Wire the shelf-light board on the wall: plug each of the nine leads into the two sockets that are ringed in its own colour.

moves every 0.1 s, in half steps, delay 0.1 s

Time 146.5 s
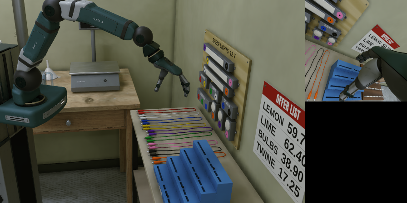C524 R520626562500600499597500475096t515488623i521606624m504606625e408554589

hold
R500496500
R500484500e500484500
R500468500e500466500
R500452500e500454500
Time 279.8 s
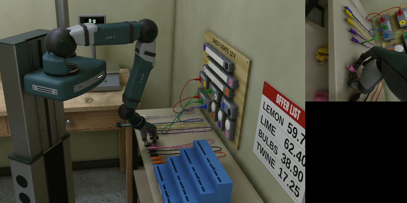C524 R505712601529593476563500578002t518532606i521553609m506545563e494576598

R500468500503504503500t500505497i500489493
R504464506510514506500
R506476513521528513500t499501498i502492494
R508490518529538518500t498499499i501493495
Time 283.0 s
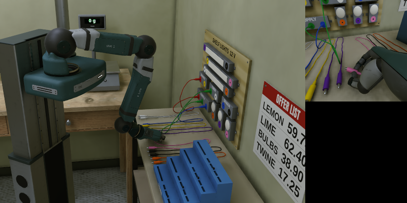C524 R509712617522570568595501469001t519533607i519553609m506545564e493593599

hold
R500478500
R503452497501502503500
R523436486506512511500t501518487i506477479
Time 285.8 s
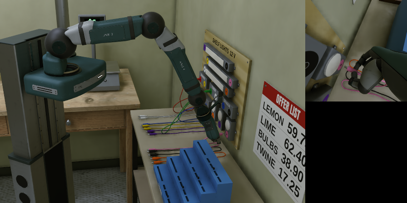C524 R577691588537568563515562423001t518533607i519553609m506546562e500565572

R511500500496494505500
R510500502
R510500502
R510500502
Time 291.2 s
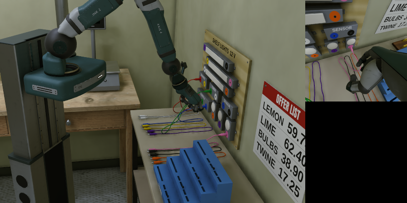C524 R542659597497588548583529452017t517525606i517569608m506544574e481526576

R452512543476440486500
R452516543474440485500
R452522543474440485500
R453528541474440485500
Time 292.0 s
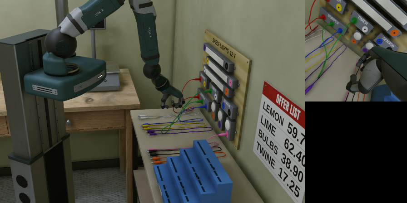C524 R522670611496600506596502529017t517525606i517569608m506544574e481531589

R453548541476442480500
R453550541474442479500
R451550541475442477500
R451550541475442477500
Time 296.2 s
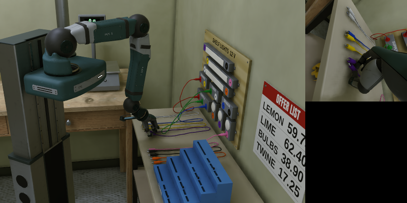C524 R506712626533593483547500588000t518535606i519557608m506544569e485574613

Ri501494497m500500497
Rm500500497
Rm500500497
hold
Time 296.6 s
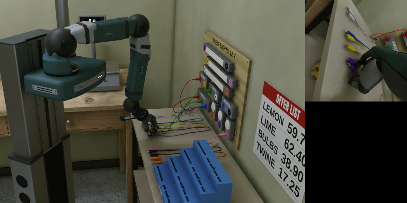C524 R506712626533593483547500588001t518535606i519557609m507544565e485574613

Rm500501498
Rt499502499i500496498m500500501
Rt499498500i499502499m500500506
Rt500495502i499507499
Rt500494501i499508499m500500506
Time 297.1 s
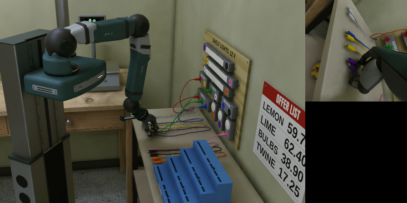C524 R506712626533593483547500588002t518534606i518558608m507544567e485574613

Ri499508500
Ri500504500m500500505
Ri500501500
hold
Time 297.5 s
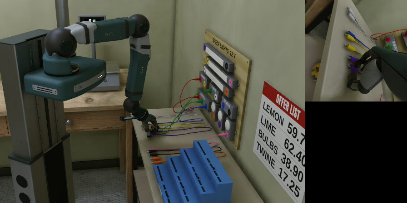C524 R506712626533593483547500588011t518528607i518566608m507544573e485574613

hold
hold
hold
hold
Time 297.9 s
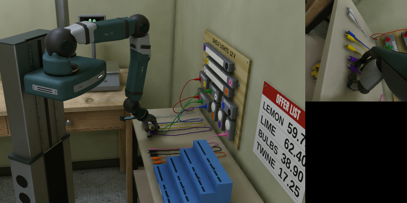C524 R506712626533593483547500588011t518528607i518566608m507544574e485574613

R496500500500498500500
R493500501
R490500503500498500500
R490500503500498500500
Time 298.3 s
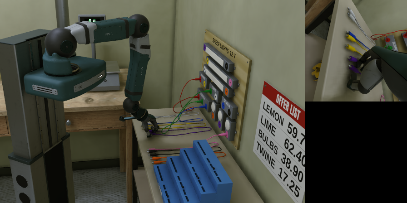C524 R505712626533593483546500589011t518528607i518566608m507544574e485574613

R493500501
hold
hold
hold
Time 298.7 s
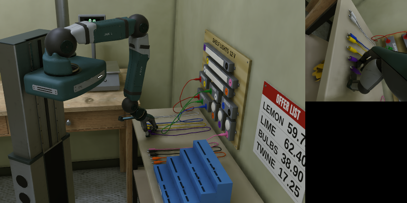C524 R504712626533593483545500589011t518528607i518566608m507544574e485574614

Rt500506499i501495500
hold
Rt500505500
Rt500502500i500495500
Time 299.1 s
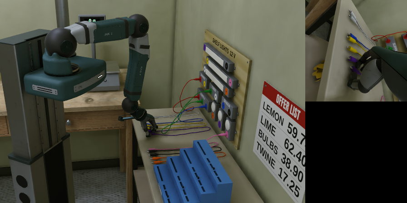C524 R504712626533593483545500589005t518533606i518562608m507544574e485574614

Ri500495500
Rt500497500i500495500
Rt500501499i500497499
Rt500506497i501494497m500500497
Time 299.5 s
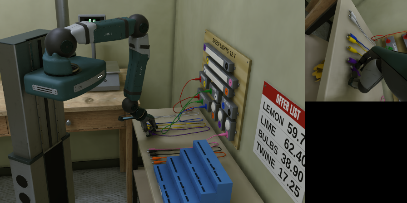C524 R504712626533593483545500589003t518532607i518558608m507544574e485574614

Rt501510496i502492495
Rm500500497
Ri502492495m500500497
Rm500500497
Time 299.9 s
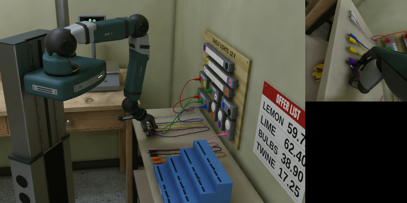C524 R504712626533593483545500589001t518535606i519557608m507544571e485574614

Rt501508496i501491495m500500497
Rm500500497
R500500500
Rm500500497
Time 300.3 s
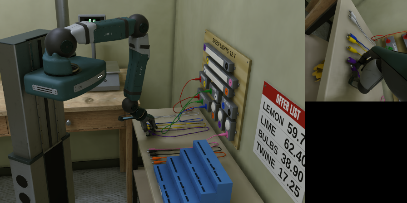C524 R504712626533593483545500589001t518535606i519557608m507544567e485574614

hold
R500500500m500500497
hold
hold
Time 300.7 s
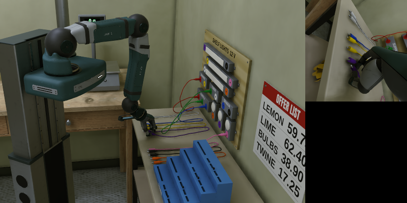C524 R504712626533593483545500589001t518535606i519557608m507544564e485574614

Rt500509496m500501499
hold
R501486496502504501500
R504470491505510504500
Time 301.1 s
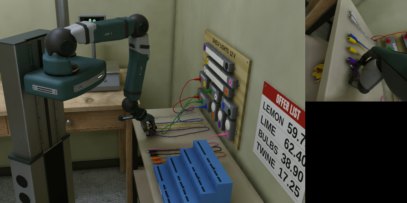C524 R504712626533593483545500589001t518535606i519557608m507545563e485573614

R507472481513526512500
R513486473521540517500
R515498467524548520500
R516500465526552521500
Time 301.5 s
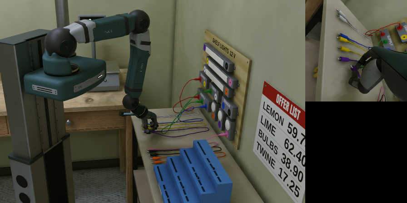C524 R505708622521597488563496577001t518535606i519557608m507545563e487569609

R514500465526552521500
R514502465527554519500
R514502465527552519500
R514502465527552518500
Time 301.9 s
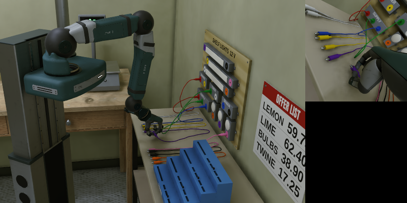C524 R507708616504600502588495548001t518535606i519557608m507545563e491569602

R512508470523544513500
R507516477517534511500
R505516487519530507500
R505512498526534504500
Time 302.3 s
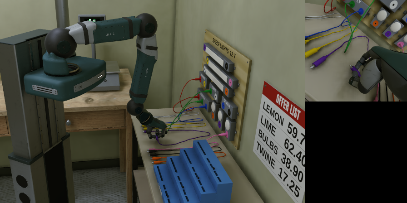C524 R509710612497598517598500520001t518535606i519557608m507545563e494572598

R506508502534540501500
R506508502539544499500
R506508500545542496500
R504510500546540493500
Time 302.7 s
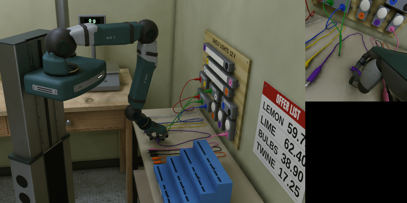C524 R511712613504591542600499491000t517536606i519557608m507545563e495580597

R503508499542534491500
R501508498539528490500
R501506498529518492500
R501506498517512494500
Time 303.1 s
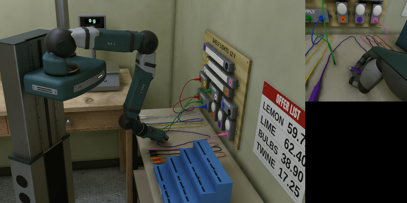C524 R512712614521575563595500469000t518536606i519557608m507545563e494591596

hold
hold
R500502500500500500500
Rt502514492i503486492m500500501
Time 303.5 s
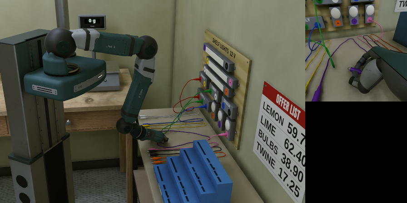C524 R512712614524571566594500466000t518535606i519556608m507545563e494593596

Rt503522486i505480486
Rt503523484i505478484
Rt503524484
Rm500500499
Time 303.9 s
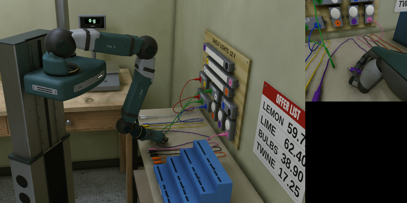C524 R512712614524571567594500465000t518535606i519556608m507545564e494593596

R500500500
R500478500500500500500
R504454500502502501500
R522438498507510509500
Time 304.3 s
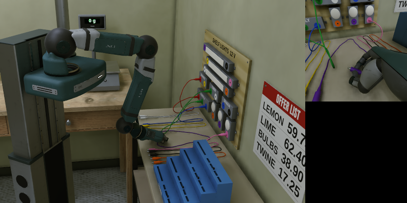C524 R512709614525570567594500465000t518536606i519556608m507545563e495588596

R543438496515520521500
R563450493522532531500
R577466492526540536500
R584474491527544539500
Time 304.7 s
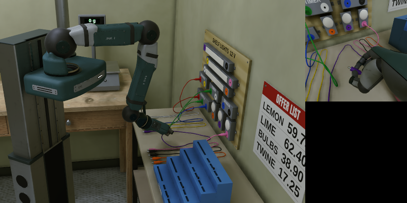C524 R522698613525566571585520451000t518536606i519556608m507545563e496571592

R586476489526546538500
R586474489524546538500
R587474488524548538500
R587474488523550535500
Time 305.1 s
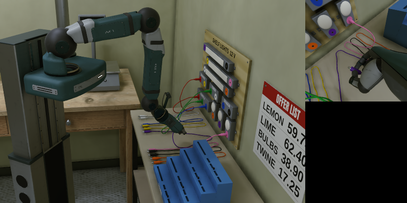C524 R540693612532560574556551434000t518536606i519556608m507545563e495560588

R587476488519550533500
R588482490514542529500
R588492496510534523500
R579502502506520513500
